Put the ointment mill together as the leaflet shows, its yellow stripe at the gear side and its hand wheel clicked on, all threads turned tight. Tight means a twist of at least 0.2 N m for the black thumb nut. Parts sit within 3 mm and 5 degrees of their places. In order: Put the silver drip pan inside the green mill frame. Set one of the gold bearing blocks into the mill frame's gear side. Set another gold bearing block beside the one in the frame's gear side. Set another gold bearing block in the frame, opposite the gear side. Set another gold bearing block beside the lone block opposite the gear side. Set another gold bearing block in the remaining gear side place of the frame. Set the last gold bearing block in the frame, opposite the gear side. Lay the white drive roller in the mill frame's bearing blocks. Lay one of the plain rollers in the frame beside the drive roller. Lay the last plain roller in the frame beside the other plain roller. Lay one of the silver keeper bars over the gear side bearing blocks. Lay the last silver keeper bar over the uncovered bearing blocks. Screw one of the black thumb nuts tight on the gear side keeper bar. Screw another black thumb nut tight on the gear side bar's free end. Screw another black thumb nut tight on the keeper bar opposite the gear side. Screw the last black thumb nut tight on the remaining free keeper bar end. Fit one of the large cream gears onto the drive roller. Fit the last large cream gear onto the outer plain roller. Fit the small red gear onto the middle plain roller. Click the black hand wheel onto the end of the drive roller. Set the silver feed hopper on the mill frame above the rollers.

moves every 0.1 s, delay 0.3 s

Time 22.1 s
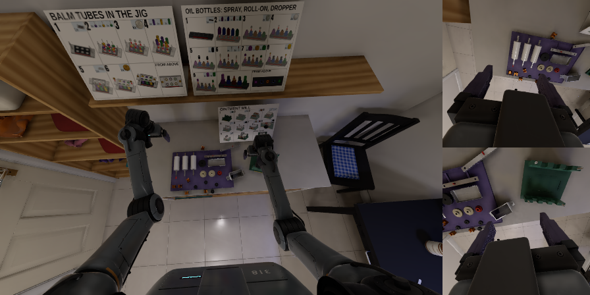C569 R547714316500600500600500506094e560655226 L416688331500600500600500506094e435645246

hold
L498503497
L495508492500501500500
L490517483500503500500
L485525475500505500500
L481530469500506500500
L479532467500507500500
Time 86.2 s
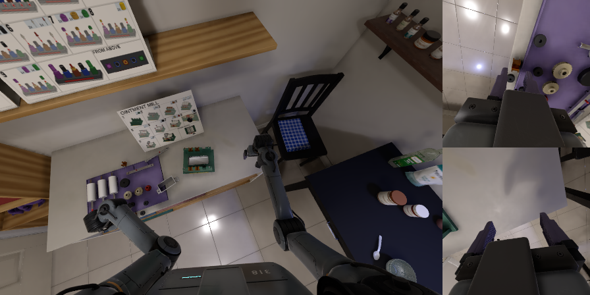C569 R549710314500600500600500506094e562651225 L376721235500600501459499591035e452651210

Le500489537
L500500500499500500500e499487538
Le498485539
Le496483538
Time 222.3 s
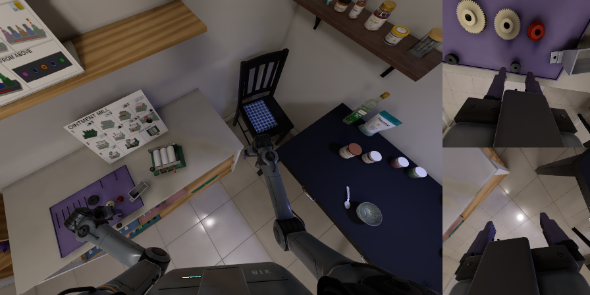C569 R547709315500600500600500506094e560650225 L359717236500600500583500556043e441652200

L500516499
L500513500
L500508500
L500503500
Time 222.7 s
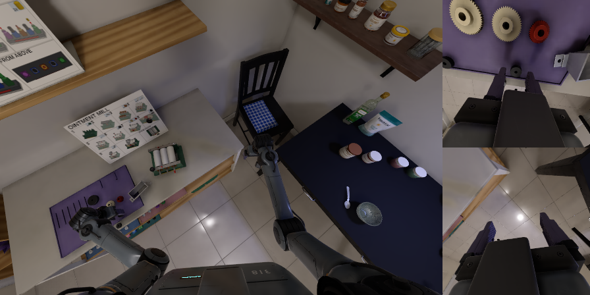C569 R547709314500600500600500506094e560650225 L359723236500600500583500556043e440652199

L500501500
L500500500500500500460
L500500500500500500460
L500500500500500500460
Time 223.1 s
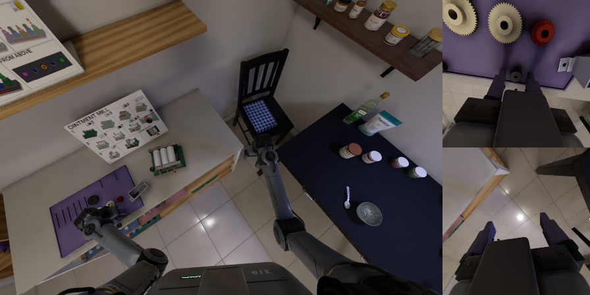C569 R547709315500600500600500506094e560650225 L359727236500600500583500556043e440652199

L500500500500500500462
hold
hold
hold
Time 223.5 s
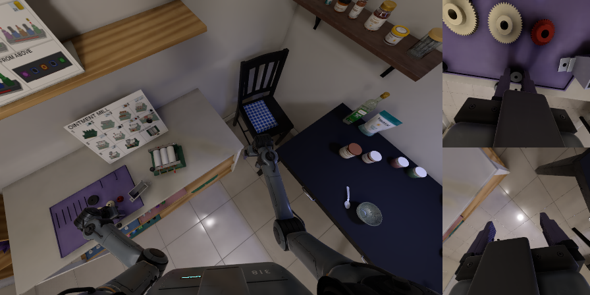C569 R547709315500600500600500506094e560650225 L359727236500600500583500556025e440652199

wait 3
L500492500
L501482501
L507471506500496500500
L514463513500491500500
L525464523500485499500
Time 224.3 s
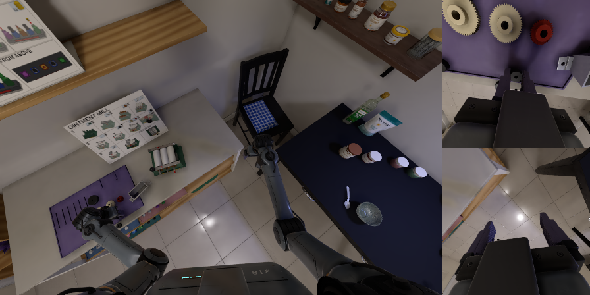C569 R547709315500600500600500506094e560650225 L359725236499600500583501556025e440652199

L533471531500480499500
L540479536500476500500
L542485537500475500500
L542488538500474499500
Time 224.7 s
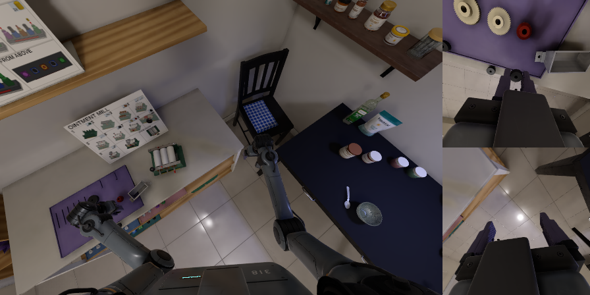C569 R547709315500600500600500506094e560650225 L367710243500600500572500569025e445651198

L542488540500474499500
L542488539500474500500
L542489539501474500500
L542490539501474500500
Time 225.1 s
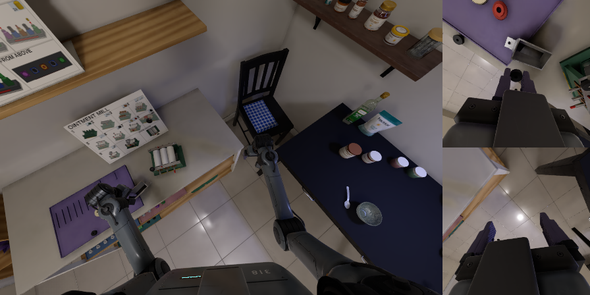C569 R547709315500600500600500506094e560650225 L385703260500600499541501591025e444651191

L542492540500473499500
L542494540500473499500
L543496540500473500500
L544498539500474500500
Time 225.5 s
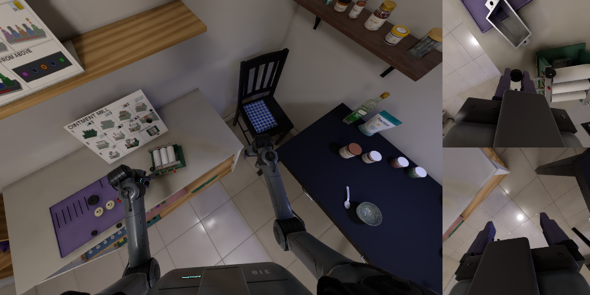C569 R547709315500600500600500506094e560650225 L404698277499600499502501600025e435651192

L543499539501474500500
L540499537501475499500
L534500532500479499500
L523504521500486500500
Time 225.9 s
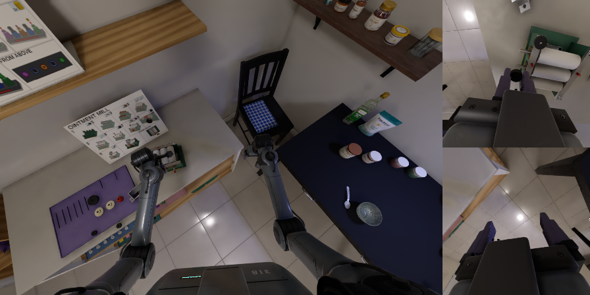C569 R547709315500600500600500506094e560650225 L423697294500600499463501593025e429651205

L512508511501492500500
L504510503
L501508500
hold
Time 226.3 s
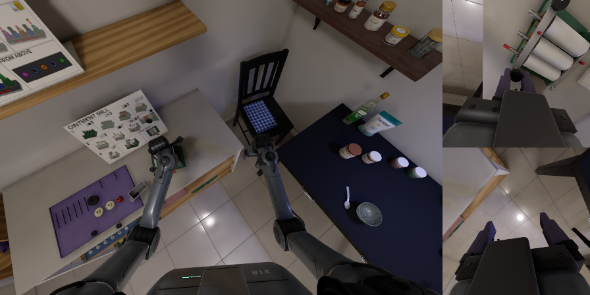C569 R547709315500600500600500506094e560650225 L436698306500600499439501579025e432649219

L500501500
hold
hold
L500503500
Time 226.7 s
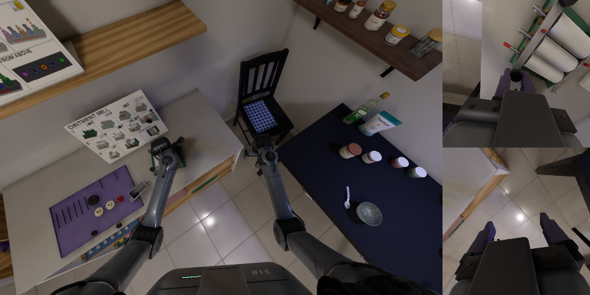C569 R547709315500600500600500506094e560650225 L437701306500600500438501578025e435649220

L500507500
L500508500
L500507500
L500504500500500501500
hold
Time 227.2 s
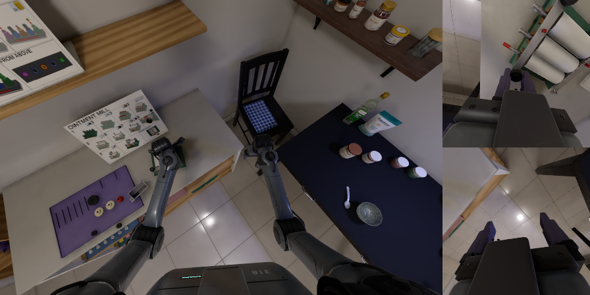C569 R547709315500600500600500506094e560650225 L437702306501600500438501578025e436649220

hold
hold
hold
L500502500
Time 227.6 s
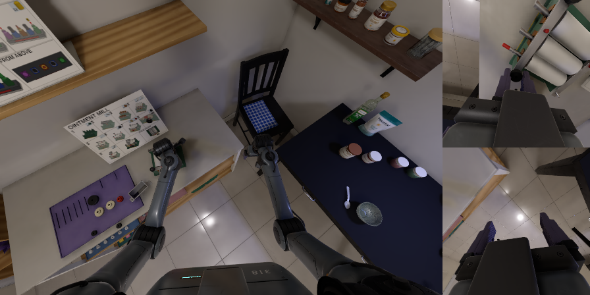C569 R547709315500600500600500506094e560650225 L437704306500600500438500578025e436649220

L500504500500504500500
L500504500500525500500
L500501500500547500500
L500501499500556500500
L500501499500558500500
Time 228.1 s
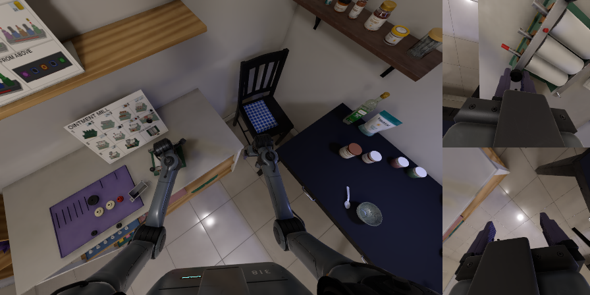C569 R547709315500600500600500506094e560650225 L437705306500600499444500583025e437650220

L500501499500559500500
L500501499500559500500
L500501499500558500500
L500501499500558500500
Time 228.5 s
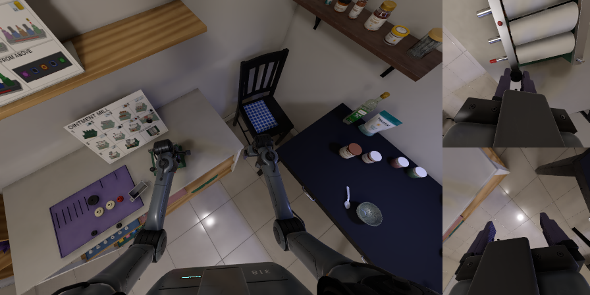C569 R547709315500600500600500506094e560650225 L437705306499600500525500597025e438650216

L500501499500558500500
L500501499500558500500
L500501499500559500500
L499501499500559500500
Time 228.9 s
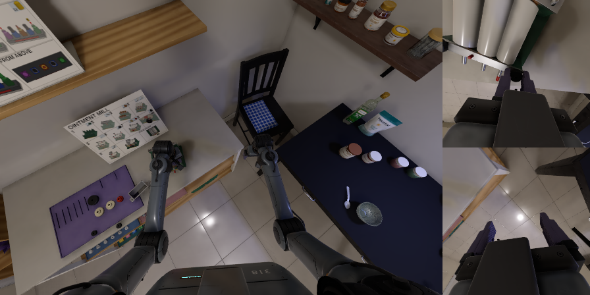C569 R547709315500600500600500506094e560650225 L437705306500600500591500542025e439650215

L499501500500558500500
L499500500500558500500
L500500500500558500500
L500500500500558500500e501497514
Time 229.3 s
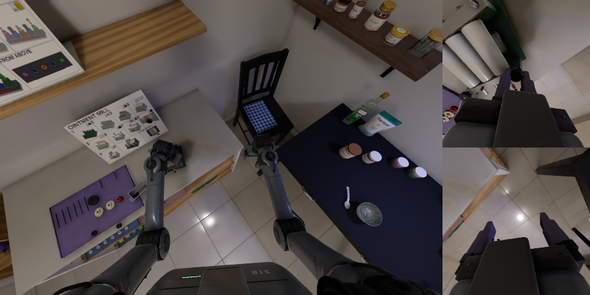C569 R547709315500600500600500506094e560650225 L437705306500600501590500456025e441650216

L500500500500559500500
L500500500500558500500
L500500500500558500500
L500500500500558500500e500498507
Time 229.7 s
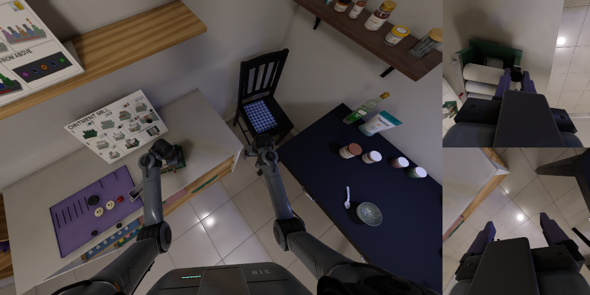C569 R547709315500600500600500506094e560650225 L436705306501600501522501402025e442649221

L500500500500558500500e500500501
L500500500500558500500e500501500
L500500500500559500500e501500501
L500500500500555500510e500501500
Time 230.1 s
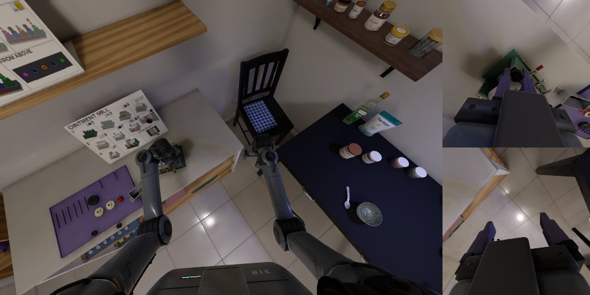C569 R547709315500600500600500506094e560650225 L436705306501600500438501421025e442648226

L500500500500534500500
L500500500500512500500
hold
hold
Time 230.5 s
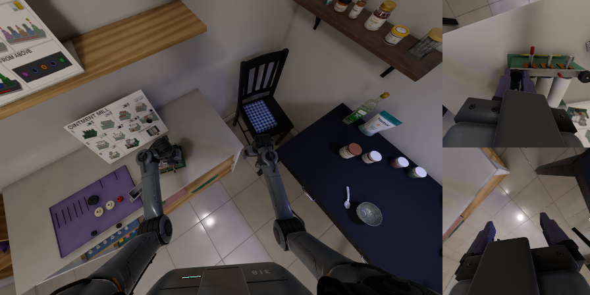C569 R547709315500600500600500506094e560650225 L437705306501600499400501491025e442648226

hold
L500500500500475500500
L500500500500450500500
L500500499500442500500
L499500499500442500500
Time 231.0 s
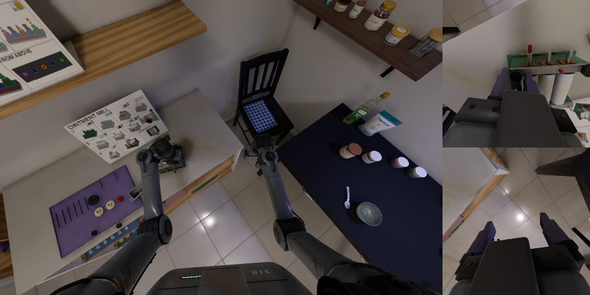C569 R547709315500600500600500506094e560650225 L437705306501600499400500496035e442648227

L499500499500442500500
L500500500500442501500
L501500500500442501500
L500500500501442500500
